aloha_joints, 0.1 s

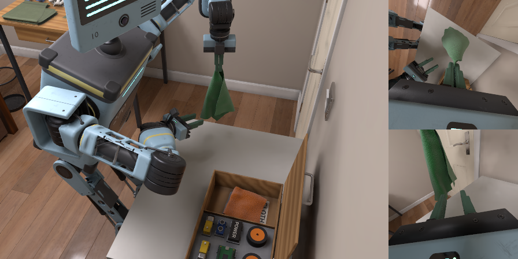R joints 111 16 -124 137 158 68 -72, 345 90 192, 55 80 -23, 83 -56 0, 34. L joints 155 49 -108 118 121 -88 170, 397 209 356, 1 -5 -100, 96 27 0, 2. Torso joints 438. Base. Camera 642 -878 1096, -22 69 -69, 96 29 -2
[2.699, 0.860, -1.888, 2.059, 2.103, -1.530, 2.966, 0.02, 1.932, 0.272, -2.166, 2.386, 2.755, 1.192, -1.262, 0.31, 0.438, 0.000, 0.000, 0.000]

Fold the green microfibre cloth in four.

[2.700, 0.860, -1.889, 2.059, 2.104, -1.530, 2.967, 0.00, 1.932, 0.272, -2.166, 2.386, 2.755, 1.192, -1.262, 0.31, 0.438, 0.000, 0.000, 0.000]
